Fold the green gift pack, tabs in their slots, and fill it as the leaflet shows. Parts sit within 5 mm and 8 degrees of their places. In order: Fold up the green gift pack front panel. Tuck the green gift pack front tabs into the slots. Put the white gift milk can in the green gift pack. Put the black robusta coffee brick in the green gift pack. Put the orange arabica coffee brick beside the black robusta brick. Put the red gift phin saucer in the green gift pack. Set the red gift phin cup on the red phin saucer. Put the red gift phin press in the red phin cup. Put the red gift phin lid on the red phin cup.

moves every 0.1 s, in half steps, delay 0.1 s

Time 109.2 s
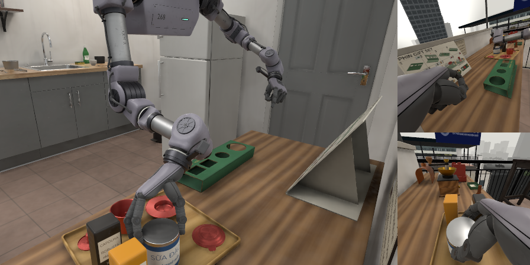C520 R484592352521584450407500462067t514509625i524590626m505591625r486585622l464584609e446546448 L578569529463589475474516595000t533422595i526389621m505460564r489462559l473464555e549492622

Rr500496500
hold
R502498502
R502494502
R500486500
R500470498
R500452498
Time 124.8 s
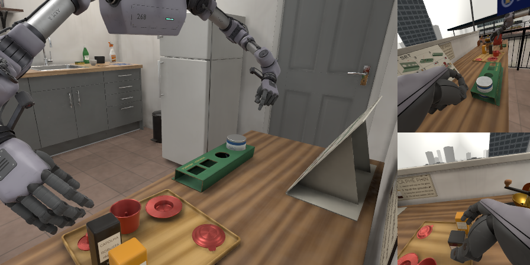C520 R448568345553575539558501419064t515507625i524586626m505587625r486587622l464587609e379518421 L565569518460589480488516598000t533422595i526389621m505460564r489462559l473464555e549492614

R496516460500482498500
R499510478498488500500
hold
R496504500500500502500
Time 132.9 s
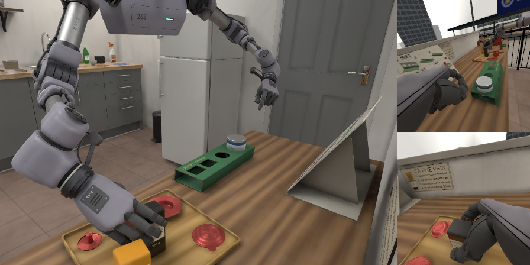C520 R476587359549574546568500427062t515508625i524585626m505585626r486584622l464585610e405531426 L565569518460589480488516598000t533422595i526389621m505460564r489462559l473464555e549492614

Rt500510500i499490500m500489500r501490500l502491500
Rt500510500i499489500m500489500r501489500l502491500
Rt500510500i499489500m500489500r501489500l502490500
Rt500510500i499494500m500494500r500495500l502492500
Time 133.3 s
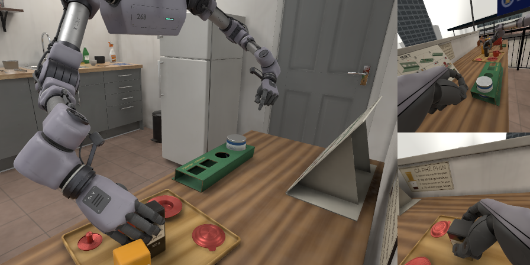C520 R476587359549574545568500427039t515519625i523573626m505572626r487572622l466573610e405531426 L564569518460589480488516598000t533422595i526389621m505460564r489462559l473464555e549492614

Rt500500499m500499500r500496500l501497500
Rt501508498i500496499m500499499r500498499l501497500
Rt501515496i499492498m500496498r500497499l501497500
Rt502522495i499490497m500495498r500497499
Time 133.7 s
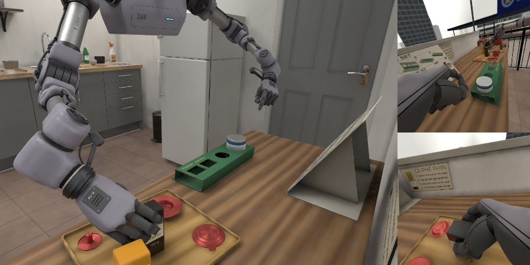C520 R476587359549574545568500427037t515519624i523571626m505571626r487570622l467569610e405531426 L564569518460589480488516598000t533422595i526389621m505460564r489462559l473464555e549492614

Rt501520495
Rt501521495i499489497m500493498l500498500
hold
hold
R500494500
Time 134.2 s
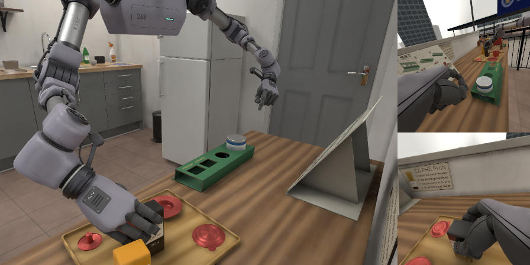C520 R476587359549574545568500427035t515521624i523571625m505570625r487570622l468565610e405531426 L564569518460589480488516598000t533422595i526389621m505460564r489462559l473464555e549492614

R500486500
R500472500
R500456500
R498432498
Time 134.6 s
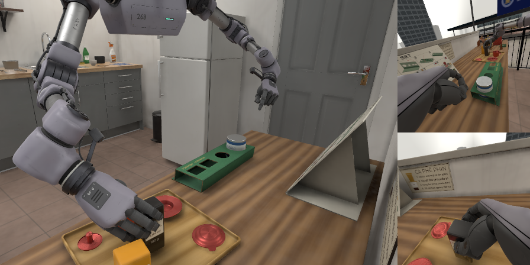C520 R477584359549574545568500427035t515520624i523570625m505570625r487570622l468565610e404531426 L564569518460589480488516598000t533422595i526389621m505460564r489462559l473464555e549492614

R498414498
R500398500
R500390500
R500386500
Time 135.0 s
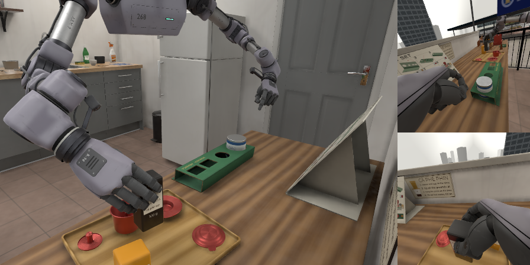C520 R476563359549575545568500426035t515520624i523570625m505570625r487570622l468565610e394528425 L565569518460589480488516598000t533422595i526389621m505460564r489462559l473464555e549492614

R500386498
R500398500
R502410500
R500438500
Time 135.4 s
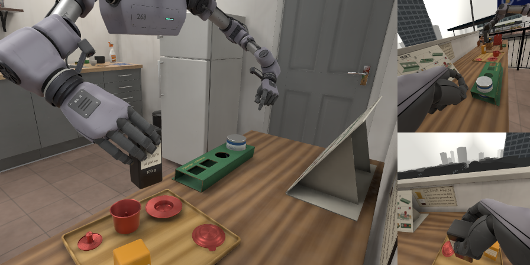C520 R476540359549575545568500426035t515520624i523570625m505570625r487570622l468565610e389521420 L564569518460589480488516598000t533422595i526389621m505460564r489462559l473464555e549492614

R500458500
R500482500
hold
R500500500
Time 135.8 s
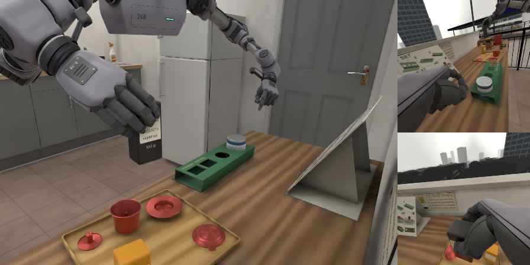C520 R476533359549574545568500427035t515520624i523570625m505570625r487570622l468565610e388519418 L564569518460589480488516598000t533422595i526389621m505460564r489462559l473464555e549492614

hold
B500501502
B499507512
B497516528
R504502504 B495524542
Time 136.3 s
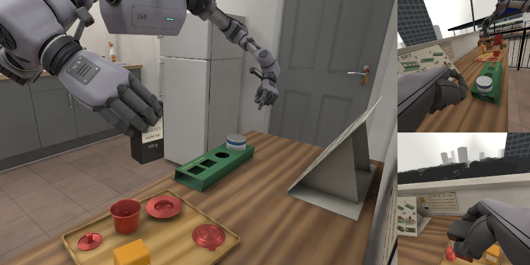C520 R479533359548575546569500428035t515520624i523570625m505570625r487570622l468565610e390519418 L565569520460589480487516598000t533422595i526389621m505460564r489462559l473464555e548492616

B494526547
B496521539
B498511520
hold
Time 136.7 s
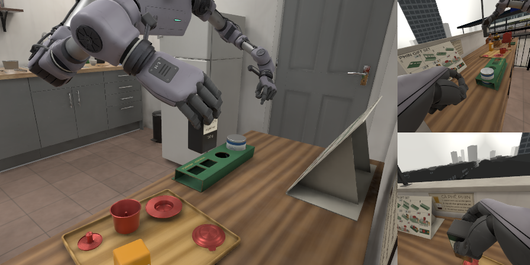C520 R505533374542574552577500437035t515520624i523570625m505570625r487570622l468565610e409519420 L571569544463589475474516595000t533422595i526389621m505460564r489462559l473464555e542492637

hold
hold
hold
hold
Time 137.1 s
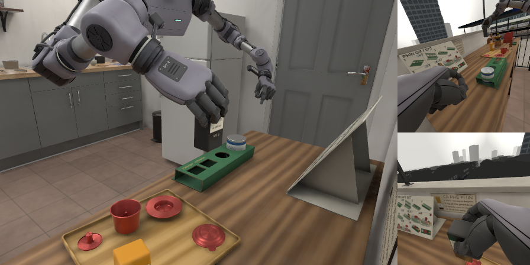C520 R506533374542574552578500437035t515520624i523570625m505570625r487570622l468565610e410519420 L570569545463589475474516595000t533422595i526389621m505460564r489462559l473464555e541492638

hold
R501508514
R501518530
R503532554
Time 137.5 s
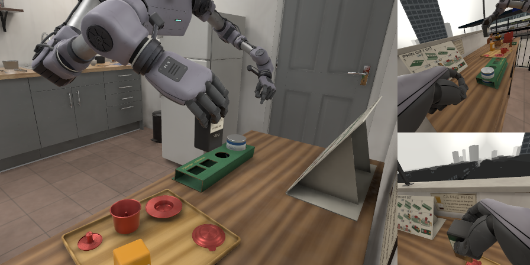C520 R506533375542574552578500437035t515520624i523570625m505570625r487570622l468565610e410519421 L570569545463589475474516595000t533422595i526389621m505460564r489462559l473464555e541492638

R504542576
R506554594t503520496
R507560604500498500500
R507560606
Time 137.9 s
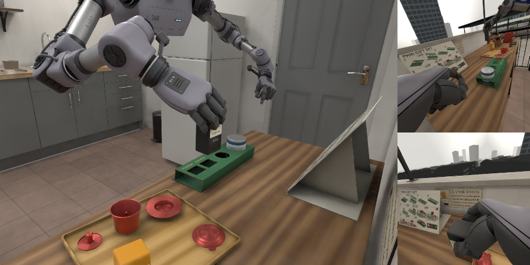C520 R507544393542575552578500437035t515520624i523570625m505570625r487570622l468565610e404530434 L570569545463589475474516595000t533422595i526389621m505460564r489462559l473464555e541492638

R505560606
R505564610502498500500
R507562608
R507562606
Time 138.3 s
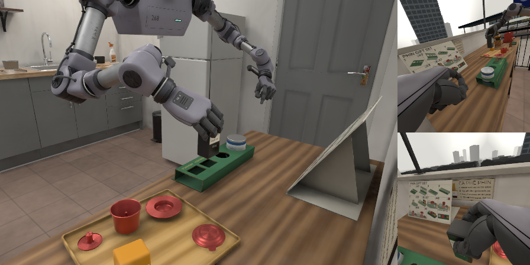C520 R509558417541574553578500438035t516520624i523570625m505570625r487569622l468565610e406542458 L570569545463589475474516595000t533422595i526389621m505460564r489462559l473464555e541492638

R507562606
R505556598t501521495
R504548584500498500500
R503534560
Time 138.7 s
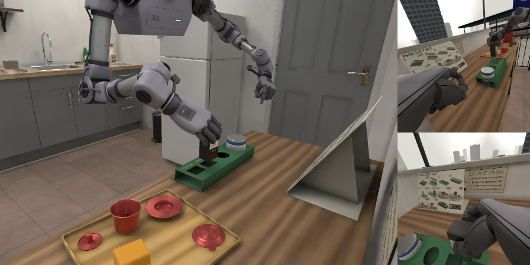C520 R510570438541574553579500438035t516520624i523570625m505570625r487569622l468565610e413547486 L570569545463589475474516595000t533422595i526389621m505460564r489462559l473464555e541492638

R504522540
R503510518
hold
hold
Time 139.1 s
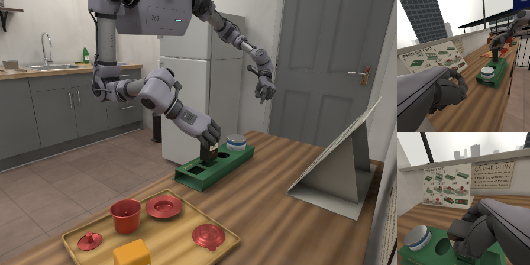C520 R511574446541574553579500439035t515520624i523570625m505570625r487569622l468565610e416547494 L570569545463589475474516595000t533422595i526389621m505460564r489462559l473464555e541492638

hold
hold
R500502496502500500500
R500504492508498502500
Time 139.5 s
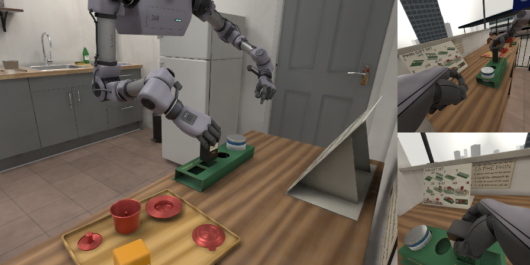C520 R511574446541574553579500439035t515520624i523570625m505570625r487569622l468565610e415547493 L570569545463589475474516595000t533422595i526389621m505460564r489462559l473464555e541492638

R501504488512496501500
R501504486512496501500
R501504488512498501500
R501504488514500501500
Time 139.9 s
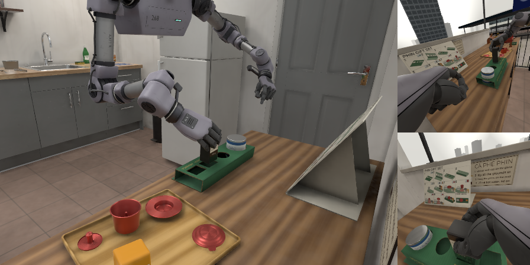C520 R511575444539571559580505441035t515520624i523570625m505570625r487569622l468565610e414548487 L570569545463589475474516595000t533422595i526389621m505460564r489462559l473464555e541492638

R501504486514500501500
R499506486512500501500
R502506490
R502508494
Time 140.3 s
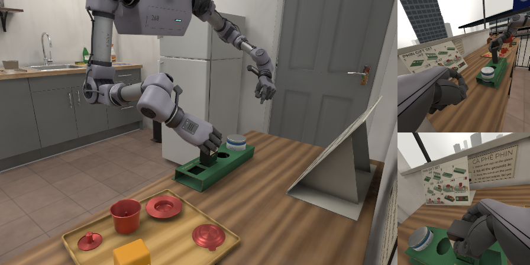C520 R511576441538565566580512442035t515520624i523570625m505570625r487569622l468565610e413547479 L570569545463589475474516595000t533422595i526389621m505460564r489462559l473464555e541492638

R500508500498500500500
R498506506492500500500
R499504512488500499500
R499504512486500499500t500520495
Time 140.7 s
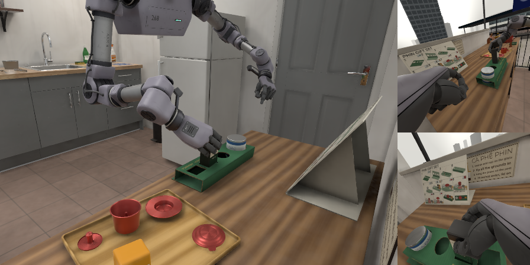C520 R511578441538567564580510441035t515520624i523570625m505570625r487569622l468565610e413547482 L570569545463589475474516595000t533422595i526389621m505460564r489462559l473464555e541492638

R498504510486500499500
R498504510488500499500
R499504512488500499500
R499504512488500499500
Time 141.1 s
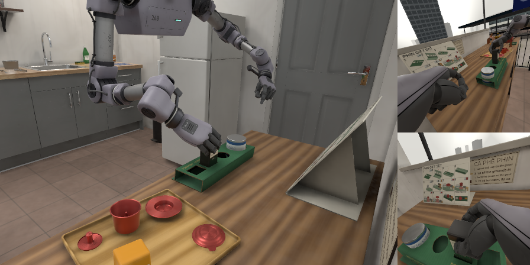C520 R511579444539572557580504441035t514520624i523570625m505570625r487570622l468565610e414547488 L570569545463589475474516595000t533422595i526389621m505460564r489462559l473464555e541492638

R498506508
R498510504
R500512500
R500510500502500502500
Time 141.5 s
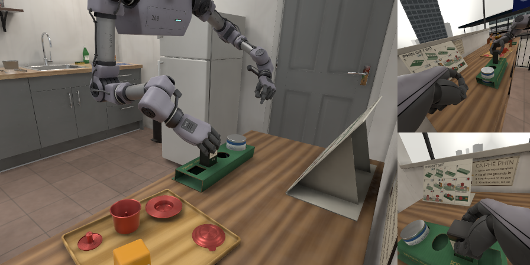C520 R511581445539574554580501441035t514520624i523570625m505570625r487570622l468565610e415547491 L570569545463589475474516595000t533422595i526389621m505460564r489462559l473464555e541492638

R500510500t502521495i500490498
R498512500
R498512500
R500510502
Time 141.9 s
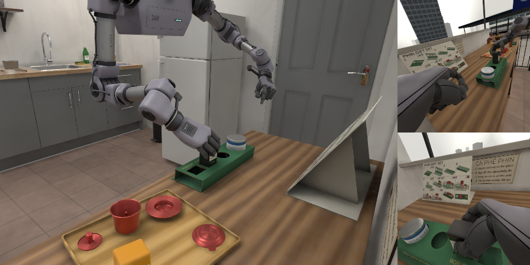C520 R510584445539574555581502441035t514520624i523570625m505570625r487570622l468565610e415547491 L570569545463589475474516595000t533422595i526389621m505460564r489462559l473464555e541492638

R500510500
R500512500
R498512500
R500510500
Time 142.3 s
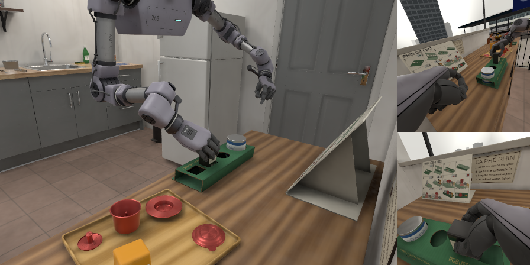C520 R510586445539574555581502441035t514520624i523570625m505570625r487570622l468565610e415547491 L570569545463589475474516595000t533422595i526389621m505460564r489462559l473464555e541492638

R500512500
R500510500
Rt503520495
R498502500500500502500
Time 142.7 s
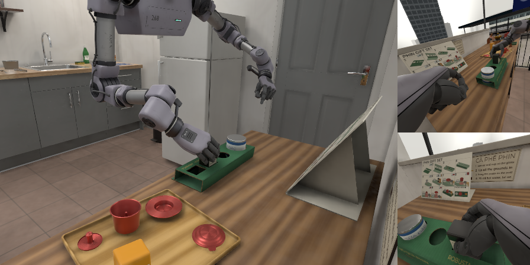C520 R511588445539574555581501441035t515520624i523570625m505570625r487570622l468565610e415547491 L570569545463589475474516595000t533422595i526389621m505460564r489462559l473464555e541492638

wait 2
Rt501511498i500494499m500496499r500498499
Rt500501500i500499500m500499500r500499500
Rt500499500i500501500m500501500r500501500l500501500
hold
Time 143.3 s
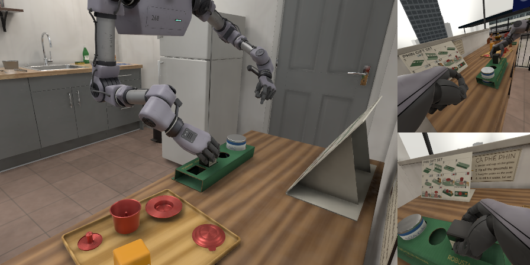C520 R511588445538574555581502441038t515518624i523571625m505571625r487570622l468565610e415547491 L571569545463589475474516595000t533422595i526389621m505460564r489462559l473464555e541492638

Rt500500499i500501500m500501500r500502500l500502500
R500502500i500501500m500501500l500502500
Rt500496500i500505500m500505500r500505500l499505500
Rt500493501i501508500m500509500r499509500l498509500
